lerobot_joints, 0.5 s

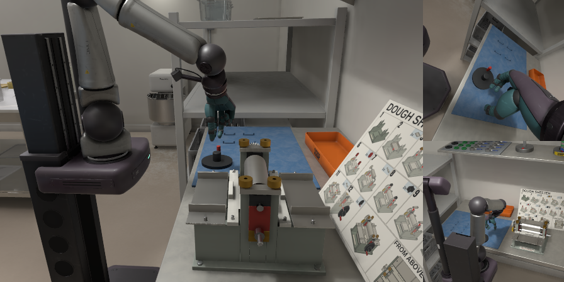R joints 66 6 61 117 26 60 -98, 378 35 139, -3 -16 -99, 18 97 -17, 40, tips 15 19 124, 24 74 126, 6 74 125, -10 40 66, -21 39 60. Torso joints 575. Base. Camera 450 -843 439, -9 94 -34, 100 8 -2
{"j1.pos": 66.2, "j2.pos": 6.3, "j3.pos": 61.4, "j4.pos": 117.3, "j5.pos": 25.6, "j6.pos": 59.6, "j7.pos": -97.6, "grip.pos": 42, "thumb_x.pos": 14.8, "thumb_y.pos": 19.3, "thumb_z.pos": 124.4, "index_x.pos": 23.7, "index_y.pos": 74.3, "index_z.pos": 125.5, "middle_x.pos": 6.2, "middle_y.pos": 74.2, "middle_z.pos": 125.4, "ring_x.pos": -9.8, "ring_y.pos": 40.2, "ring_z.pos": 66.0, "little_x.pos": -21.4, "little_y.pos": 38.8, "little_z.pos": 59.6, "t1.pos": 574.7, "forward.pos": 0.0, "left.pos": 0.0, "turn_left.pos": 0.0}

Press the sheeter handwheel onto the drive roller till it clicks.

{"j1.pos": 55.2, "j2.pos": 20.8, "j3.pos": 63.1, "j4.pos": 114.0, "j5.pos": 15.8, "j6.pos": 61.4, "j7.pos": -104.9, "grip.pos": 41, "thumb_x.pos": 14.9, "thumb_y.pos": 19.4, "thumb_z.pos": 124.4, "index_x.pos": 23.7, "index_y.pos": 74.1, "index_z.pos": 125.5, "middle_x.pos": 6.2, "middle_y.pos": 74.0, "middle_z.pos": 125.4, "ring_x.pos": -9.8, "ring_y.pos": 40.3, "ring_z.pos": 65.2, "little_x.pos": -21.2, "little_y.pos": 38.8, "little_z.pos": 59.7, "t1.pos": 574.6, "forward.pos": 0.0, "left.pos": 0.0, "turn_left.pos": 0.0}
